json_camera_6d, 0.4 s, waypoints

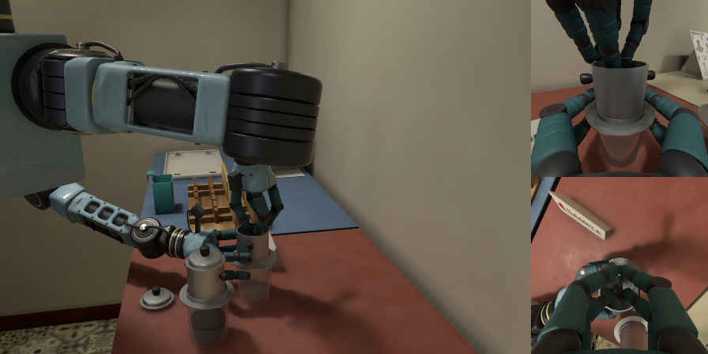R -12 88 815, 12 90 43, 72 22 -66, 0, tips 18 -7 131, 19 7 132, -19 12 131, -19 -13 131. L -29 155 826, 96 12 -25, -28 31 -91, 55, tips 19 36 131, 19 -36 131, -19 -39 131, -19 41 131. Base. Camera 498, 0 -95 -32
{"right": {"position": [-0.012, 0.088, 0.815], "rotation": [0.689, -0.382, 0.616, 0.716, 0.223, -0.662], "gripper": 0.000, "thumb": [0.018, -0.007, 0.131], "index": [0.019, 0.007, 0.132], "middle": [-0.019, 0.012, 0.131], "ring": [-0.019, -0.013, 0.131]}, "left": {"position": [-0.029, 0.155, 0.826], "rotation": [0.034, -0.944, -0.329, -0.277, 0.307, -0.911], "gripper": 0.055, "thumb": [0.019, 0.036, 0.131], "index": [0.019, -0.036, 0.131], "middle": [-0.019, -0.039, 0.131], "ring": [-0.019, 0.041, 0.131]}, "base": [0.000, 0.000, 0.000]}

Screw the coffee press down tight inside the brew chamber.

{"right": {"position": [-0.007, 0.093, 0.798], "rotation": [0.944, -0.081, -0.320, -0.282, 0.305, -0.910], "gripper": 0.000, "thumb": [0.018, -0.005, 0.130], "index": [0.019, 0.002, 0.129], "middle": [-0.019, 0.004, 0.129], "ring": [-0.019, -0.006, 0.129]}, "left": {"position": [-0.029, 0.155, 0.826], "rotation": [0.031, -0.944, -0.327, -0.276, 0.307, -0.911], "gripper": 0.041, "thumb": [0.019, 0.017, 0.127], "index": [0.019, -0.005, 0.123], "middle": [-0.019, -0.008, 0.124], "ring": [-0.018, 0.011, 0.125]}, "base": [0.000, 0.000, 0.000]}
